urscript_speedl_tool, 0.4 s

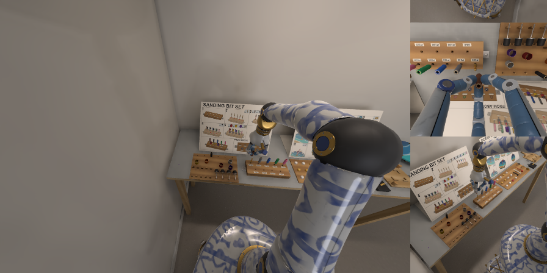R 249 566 431, -1 100 1, -82 -1 57, 8, tips 0 -12 146, 11 6 146, -10 6 146. Base. Camera 1542, 0 72 69, 100 0 0

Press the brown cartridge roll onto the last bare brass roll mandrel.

speedl(in_tool([-0.007, -0.018, 0.021, 0.01, -0.01, 0.02]), a=5)
rq_move(255)
set_thumb([0.000, 0.003, -0.001])
set_index([0.000, 0.000, 0.000])
set_middle([0.000, 0.000, 0.000])
set_base([0.000, 0.000, 0.000])
